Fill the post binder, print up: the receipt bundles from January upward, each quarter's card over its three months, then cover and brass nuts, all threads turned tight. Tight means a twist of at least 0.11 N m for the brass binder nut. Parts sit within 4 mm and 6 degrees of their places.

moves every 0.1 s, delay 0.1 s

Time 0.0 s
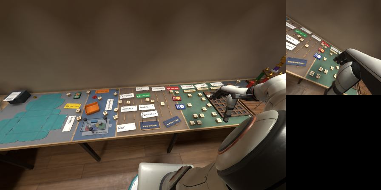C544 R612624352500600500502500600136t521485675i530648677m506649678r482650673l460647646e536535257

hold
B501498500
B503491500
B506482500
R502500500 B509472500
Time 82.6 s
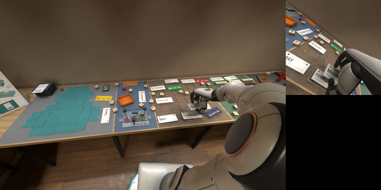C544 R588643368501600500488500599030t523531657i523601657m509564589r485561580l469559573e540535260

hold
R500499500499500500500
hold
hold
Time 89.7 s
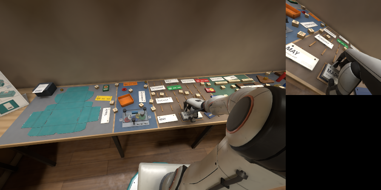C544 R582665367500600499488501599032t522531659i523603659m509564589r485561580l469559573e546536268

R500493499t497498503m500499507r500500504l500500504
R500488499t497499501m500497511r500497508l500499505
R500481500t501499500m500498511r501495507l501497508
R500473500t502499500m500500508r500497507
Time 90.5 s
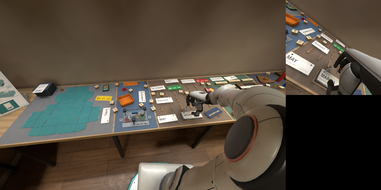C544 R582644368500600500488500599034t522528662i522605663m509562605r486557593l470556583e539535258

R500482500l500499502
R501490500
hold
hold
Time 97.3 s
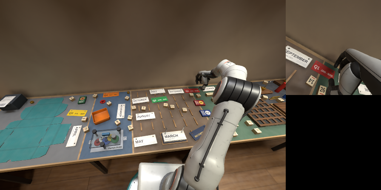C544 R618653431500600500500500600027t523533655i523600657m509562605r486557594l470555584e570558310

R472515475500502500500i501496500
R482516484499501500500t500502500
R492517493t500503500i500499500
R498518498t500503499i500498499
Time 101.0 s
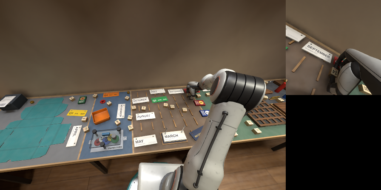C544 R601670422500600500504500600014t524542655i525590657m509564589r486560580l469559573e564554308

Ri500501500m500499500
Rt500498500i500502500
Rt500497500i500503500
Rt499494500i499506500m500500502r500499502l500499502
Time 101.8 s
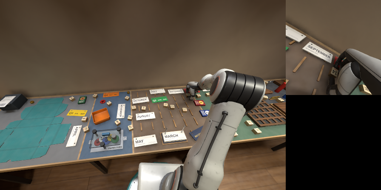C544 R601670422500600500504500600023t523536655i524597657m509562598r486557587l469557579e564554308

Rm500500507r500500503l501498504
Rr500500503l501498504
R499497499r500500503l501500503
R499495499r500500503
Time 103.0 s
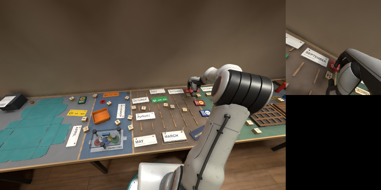C544 R601657422500600500504500600031t522530657i523603659m509562605r486557594l470555584e562550304

hold
hold
R505498507500499500500t499498504i499502504
R511498515499498500500t497494512i498508515
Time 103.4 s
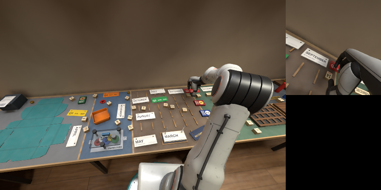C544 R601657423500600500503500600032t522529659i523603661m509562605r486557594l470555584e563551305

R518500524497496500500t499491517i499507516
R521500529497495500500i500504510
R522504530497496500500t501494506i501501503
R518509525498497500500t500499502i500501501
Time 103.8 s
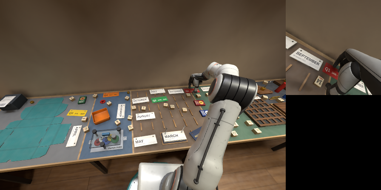C544 R610658434500600494497506600046t521520676i521611676m509562605r486557594l470555584e570563317

R511513516499498500500t500498501
R504514506t500502499
R501508501t501501499
hold
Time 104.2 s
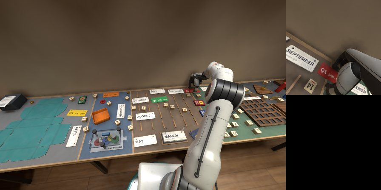C544 R613664439500600492495508600046t521520676i521612677m509562605r486557594l470555584e573571322

R500498499
hold
hold
R500501499
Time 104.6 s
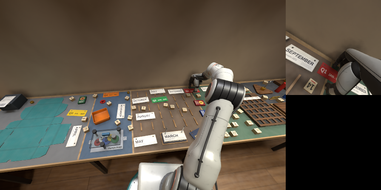C544 R613664439500600493495507600046t522520676i521612677m509562605r486557594l470555584e573570322

R500504499500499500500
R500504499
R500502499
R500500495
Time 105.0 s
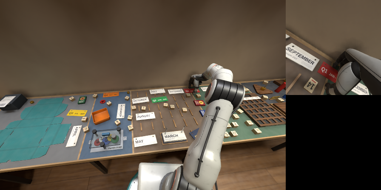C544 R613666439500600493494507600046t522520676i521612677m509562605r486557594l470555584e573571322

R500500490
R500500488
R500500489
R500499489
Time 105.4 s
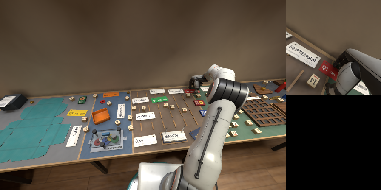C544 R614666435500600493494507600046t522520676i521613677m509562605r486557594l470555584e573568319

R500499489
R499498494
R498497500500500500500t499501499i500497495
R493500505502500500500t499504493i500495491
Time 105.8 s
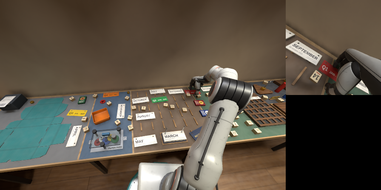C544 R613665433500600494495506600045t522521675i521611676m509562605r486557594l470555584e572566318

R488503507504500500500t499504492i500496491
R486506507505500500500t500502495i500497492
R489507505504500500500t500503493i500499497
R494505502t501507496i501495499m500500499r500500499l500500499
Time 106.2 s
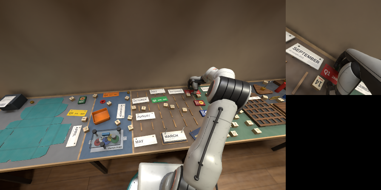C544 R608668436500600499494501600037t522525667i521606665m509562605r486557594l470555584e571565318

Rt500502495i500499498m500500501r499500500l500500501
Rt500503500i501496499m500500499l500500499
Rt500507499i501493497m500500496r500501496l500501497
Rt500499499i500502500m500500501r500500501l501500500
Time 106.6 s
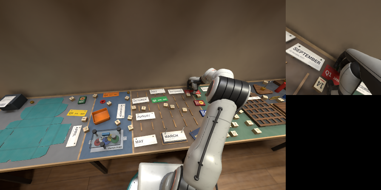C544 R608669436500600500494500600029t522531664i522601664m509562604r486557592l470556583e570565318

Rt500497498m500500502l500500501
hold
Rl500500501
R499499500
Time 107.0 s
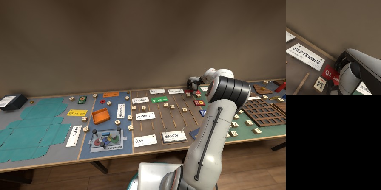C544 R608669436500600500494500600034t522528662i522605664m509562606r486557594l469556584e571565318

R498501500501502500500
R498503501501504500500
R498503500
R499501500500501500500t501501497i501498497
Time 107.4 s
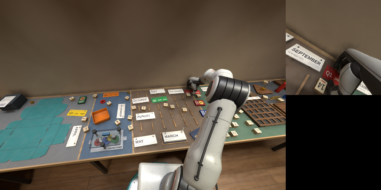C544 R607670437500600500498500600034t522528662i522605664m509562606r486557594l470556585e570565318

R500501499t500503499i500497499m500500499r500500499l501500499
R499503499t500506498i500494499m500500496r500500496l501500497
R499503499t501509498i501492499m500499495l501501496
R500504499m500500495r500500496l501501496
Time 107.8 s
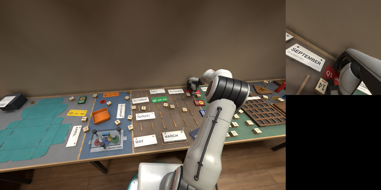C544 R607671437500600501498499600027t522533660i523600662m509562602r486557591l470556582e570565319

Rm500500495r500500496l501501496
Rt500506498m500500496r500500496
Ri500495498m500500496r500501496l500501497
Rm500500496r500501496l500501497
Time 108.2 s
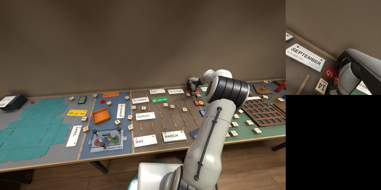C544 R608671437500600501498499600028t522532659i523600661m509562597r486557586l470557578e570565319

Rt501507497m500500496r500501496l500501497
Ri501495498m500500496r500501496l500501497
Rm500501496r500501497l500501497
hold
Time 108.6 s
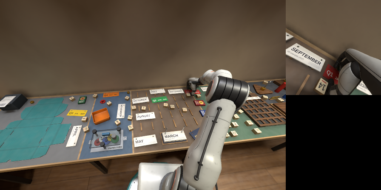C544 R608671437500600501498499600028t523532658i523600660m509562591r486558582l469559574e570565319

Rm500502498r499502498
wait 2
R499500499t500507497i501494498r500502499
R499499499
hold
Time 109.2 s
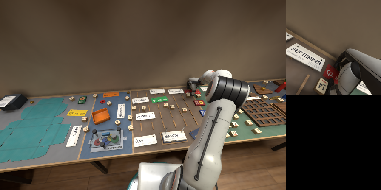C544 R607671437500600501498499600029t523532658i523601660m509564589r486560580l469559573e570565319

R499498499
hold
R500498499
R500497499
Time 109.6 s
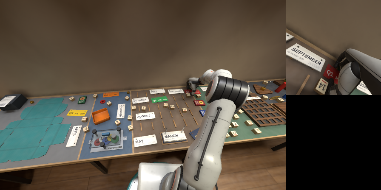C544 R607671437500600500498500600029t523532657i523601660m509564589r486561580l469559573e570565318

R500495499
R500493499
R500491499
R500484499
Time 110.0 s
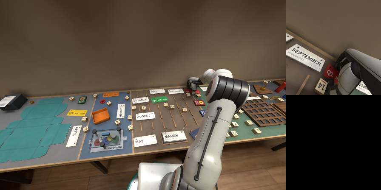C544 R607669437500600500498500600029t523532657i523601660m509564589r486561580l469559573e570564318

R499475499
R499464498
R499456494
R499455483500499500500
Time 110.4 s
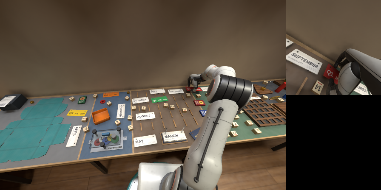C544 R607657436500600501498499600029t523532657i523601660m509564589r486561580l469559573e568559313

R497460470
R496470459499498500500
R496480451499497500500
R496488449
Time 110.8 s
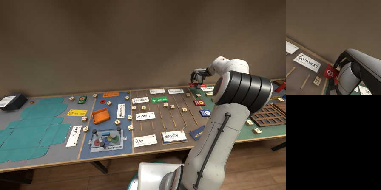C544 R606641422501600501496499600029t523532657i523601660m509564589r486561580l469559573e563548299

R496489447499498501500
R495490448498497501500
R495490447498497501500
R495491452498498501500
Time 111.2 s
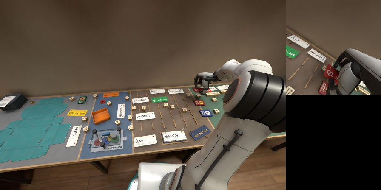C544 R605636400500600502493498600029t523532657i523601660m509564589r486561580l469559573e555540282

R496492456498498500500
R497494465498498500500
R498496476
R499498487498499501500
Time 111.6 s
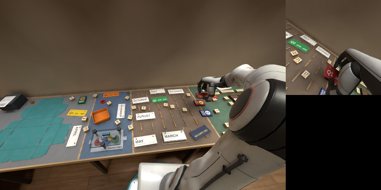C544 R603633383501600502490498600029t523532657i523601660m509564589r486561580l469559573e549537272

hold
hold
hold
hold
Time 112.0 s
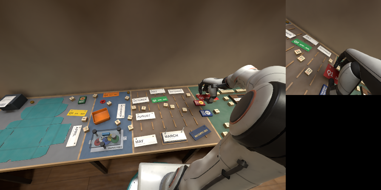C544 R603633381500600500490500599029t523532657i523601660m509564589r486561580l469559573e549537272

hold
R500500499
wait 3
B497502500
B490509500
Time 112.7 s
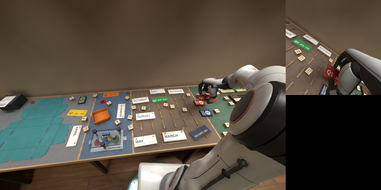C544 R603633381500600500490500599029t523532657i523601660m509564589r486561580l469559573e549537271

R499499499 B481518500
B471526500
B464532500
B459537500
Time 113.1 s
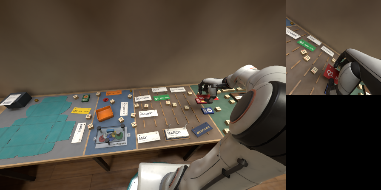C544 R603633381500600500490500599029t523532657i523601660m509564589r486561580l469559573e548537269

B455541500
B454541500
B457538500
B461535500
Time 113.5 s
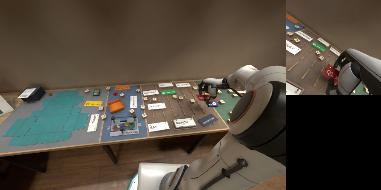C544 R603633381500600500490500599029t523532657i523601660m509564589r486561580l469559573e547537269

B468529500
B475522500
Rt499506498i501493497 B485513500
B494505500
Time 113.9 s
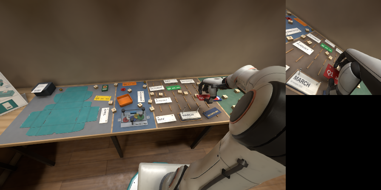C544 R603633381500600500490500599029t523532657i523601660m509564589r486561580l469559573e550537272

hold
hold
hold
hold
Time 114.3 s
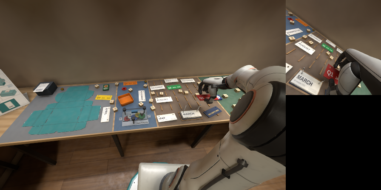C544 R603633381500600500490500599030t522532657i523601660m509564589r486561580l469559573e550537272

R493505494501500499500
R485511489502500498500
R478516485502500497500
R475518482502500497500
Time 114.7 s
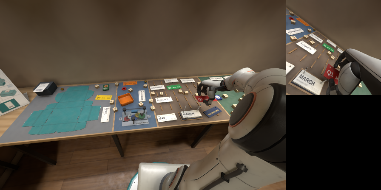C544 R599636378502600502490498599030t522532657i523601660m509564589r486561580l469559573e545536267

R476515483502500498500
R480510486
R484506489
R486504491500500500500
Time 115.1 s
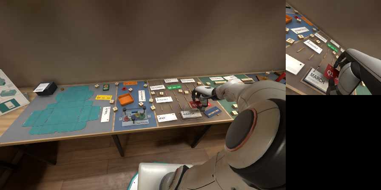C544 R590642372505600504490496599030t522532657i523601660m509564589r486561580l469559573e540535260

R492502494
hold
hold
hold
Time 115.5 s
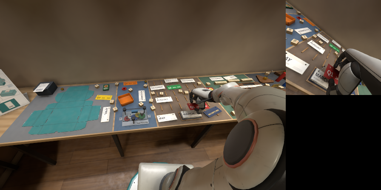C544 R587643370505600505490496599030t522532657i523601660m509564589r486561580l469559573e539535258

R500499500
hold
hold
Rt501507499
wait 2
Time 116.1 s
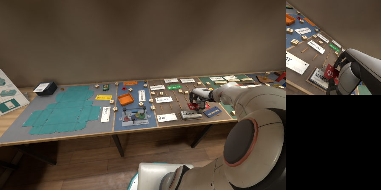C544 R587643370505600504490496599030t522532658i523601659m509564589r486561580l469559573e539535258

R501500500
hold
R500499500
hold
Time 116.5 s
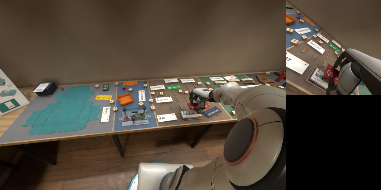C544 R587643370504600504490496599030t522532658i523601659m509564589r486561580l469559573e539535258

hold
R499500499
R496500499
R495499499500500499500
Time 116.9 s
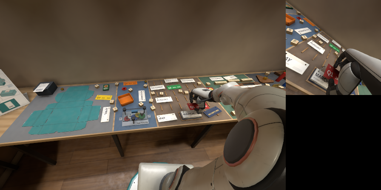C544 R586643370504600504490496599030t522532658i523601659m509564589r486561580l469559573e539535258

R494499498
R494499498500500499500
R494500498
R495500499500500499500
